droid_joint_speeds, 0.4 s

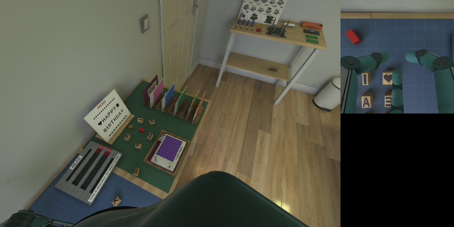R joints -29 11 107 22 -67 128, 500 249 85, 42 7 -90, -25 -95 -19, 32, tips 0 -24 152, 21 12 152, -21 12 153. Torso joints 730. Base. Head -52 52. Camera 77 -59 768, 39 -49 -78, -78 -62 0

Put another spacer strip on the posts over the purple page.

[-0.41, 0.07, -0.22, 0.43, 0.15, 0.06, 0.79, 0.000, 0.000, 0.000, 0.000, 0.000, 0.000, 0.000, 0.000, 0.000, 0.000, 0.000, 0.000, 0.000, 0.00, 0.00]
